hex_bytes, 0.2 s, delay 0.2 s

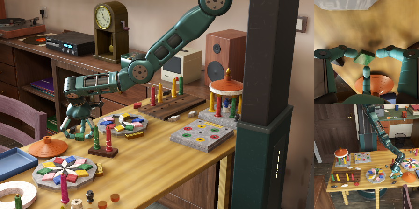R -299 764 1586, 0 100 0, -2 0 -100, 47, tips 0 -32 136, 27 16 136, -28 16 136. Base. Camera 1615, 0 37 93, 100 0 0

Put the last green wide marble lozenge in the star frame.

800800800800800800B688008278007DB7E88018287EE801800800800
